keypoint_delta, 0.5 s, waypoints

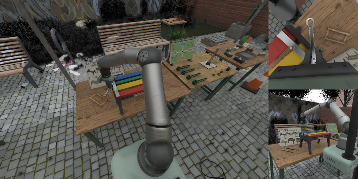R -207 592 560, 0 100 -1, -97 1 25, 13. Camera 861, 0 75 67, 100 0 0

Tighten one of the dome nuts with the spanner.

R501502520486499504511499498
